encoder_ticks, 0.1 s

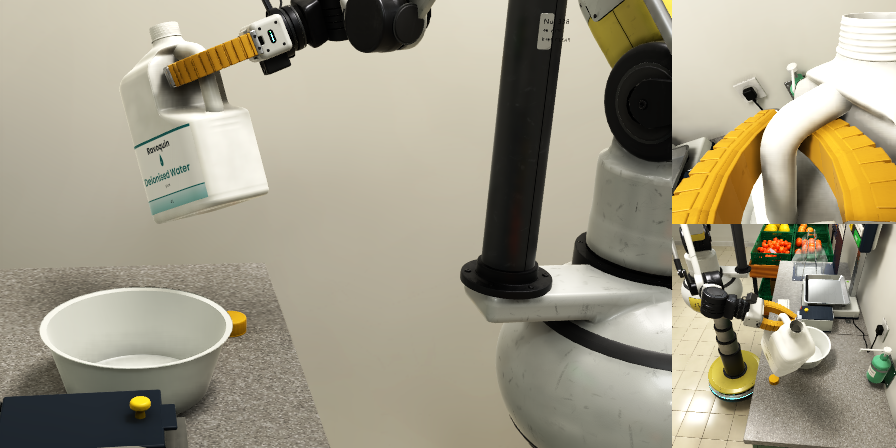R joints -26 42 141 68 74 -69, 497 493 375, -15 92 -35, 97 7 -25, 0. Torso joints 330. Camera -914 561 671, 92 -20 -33, -20 -98 5
1747,2523,3655,2826,2891,1267,0,330

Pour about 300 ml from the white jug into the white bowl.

1717,2452,3624,2780,2906,1381,0,331
